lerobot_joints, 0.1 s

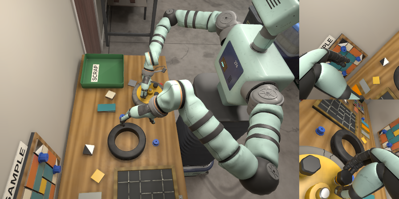R joints 62 48 -78 104 82 -48 18, 423 -59 1007, -1 -2 -100, 40 91 -3, 32, tips 13 17 104, 20 62 106, 5 61 105. L joints 78 79 -51 109 108 -97 79, 487 278 1310, 0 0 -100, -100 0 0, 81, tips 13 10 103, 20 -89 104, 5 -89 105. Torso joints 408. Base. Camera 523 581 1898, -11 -55 -83, -99 7 9
{"right_j1.pos": 62.3, "right_j2.pos": 48.3, "right_j3.pos": -77.8, "right_j4.pos": 104.4, "right_j5.pos": 81.5, "right_j6.pos": -47.9, "right_j7.pos": 17.7, "right_grip.pos": 39, "right_thumb_x.pos": 12.9, "right_thumb_y.pos": 17.4, "right_thumb_z.pos": 104.4, "right_index_x.pos": 19.9, "right_index_y.pos": 62.0, "right_index_z.pos": 105.8, "right_middle_x.pos": 5.4, "right_middle_y.pos": 61.4, "right_middle_z.pos": 105.4, "left_j1.pos": 78.3, "left_j2.pos": 79.4, "left_j3.pos": -51.3, "left_j4.pos": 109.1, "left_j5.pos": 107.7, "left_j6.pos": -97.2, "left_j7.pos": 78.7, "left_grip.pos": 100, "left_thumb_x.pos": 12.7, "left_thumb_y.pos": 10.4, "left_thumb_z.pos": 103.3, "left_index_x.pos": 19.9, "left_index_y.pos": -88.9, "left_index_z.pos": 104.3, "left_middle_x.pos": 5.4, "left_middle_y.pos": -89.5, "left_middle_z.pos": 105.3, "t1.pos": 408.4, "forward.pos": 0.0, "left.pos": 0.0, "turn_left.pos": 0.0}

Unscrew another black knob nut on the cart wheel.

{"right_j1.pos": 55.6, "right_j2.pos": 45.8, "right_j3.pos": -72.0, "right_j4.pos": 112.1, "right_j5.pos": 58.3, "right_j6.pos": -65.6, "right_j7.pos": 63.7, "right_grip.pos": 40, "right_thumb_x.pos": 13.2, "right_thumb_y.pos": 17.0, "right_thumb_z.pos": 104.4, "right_index_x.pos": 19.8, "right_index_y.pos": 61.8, "right_index_z.pos": 105.8, "right_middle_x.pos": 5.4, "right_middle_y.pos": 60.7, "right_middle_z.pos": 105.3, "left_j1.pos": 78.4, "left_j2.pos": 79.4, "left_j3.pos": -51.3, "left_j4.pos": 109.1, "left_j5.pos": 107.9, "left_j6.pos": -97.3, "left_j7.pos": 78.7, "left_grip.pos": 100, "left_thumb_x.pos": 12.7, "left_thumb_y.pos": 10.3, "left_thumb_z.pos": 103.3, "left_index_x.pos": 19.9, "left_index_y.pos": -88.9, "left_index_z.pos": 104.3, "left_middle_x.pos": 5.4, "left_middle_y.pos": -89.5, "left_middle_z.pos": 105.3, "t1.pos": 407.4, "forward.pos": -0.1, "left.pos": 0.0, "turn_left.pos": 0.0}
